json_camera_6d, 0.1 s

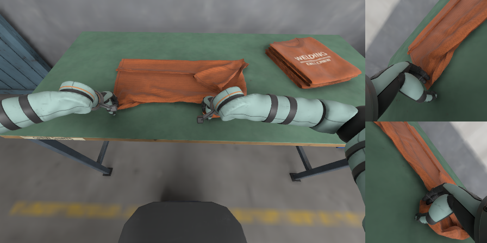R 95 -31 556, 0 52 85, -17 -84 52, 33, tips 12 17 104, 18 63 105, 3 63 105. L -279 -52 572, 0 53 85, 9 85 -52, 31, tips 12 -17 104, 18 -61 105, 3 -61 105. Base. Head 0 45. Camera 469, 0 -53 -85
{"right": {"position": [0.095, -0.031, 0.556], "rotation": [-0.985, 0.149, -0.089, -0.173, -0.838, 0.517], "gripper": 0.033, "thumb": [0.012, 0.017, 0.104], "index": [0.018, 0.063, 0.105], "middle": [0.003, 0.063, 0.105]}, "left": {"position": [-0.279, -0.052, 0.572], "rotation": [0.996, -0.072, 0.050, 0.087, 0.847, -0.524], "gripper": 0.031, "thumb": [0.012, -0.017, 0.104], "index": [0.018, -0.061, 0.105], "middle": [0.003, -0.061, 0.105]}, "base": [0.000, 0.000, 0.000], "head": [0.001, 0.786]}

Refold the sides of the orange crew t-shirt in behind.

{"right": {"position": [0.095, -0.031, 0.558], "rotation": [-0.985, 0.150, -0.089, -0.174, -0.838, 0.517], "gripper": 0.034, "thumb": [0.012, 0.016, 0.104], "index": [0.018, 0.062, 0.105], "middle": [0.003, 0.063, 0.105]}, "left": {"position": [-0.279, -0.050, 0.575], "rotation": [0.996, -0.072, 0.050, 0.087, 0.844, -0.530], "gripper": 0.032, "thumb": [0.012, -0.018, 0.104], "index": [0.018, -0.062, 0.105], "middle": [0.003, -0.062, 0.105]}, "base": [0.000, 0.000, 0.000], "head": [0.001, 0.784]}
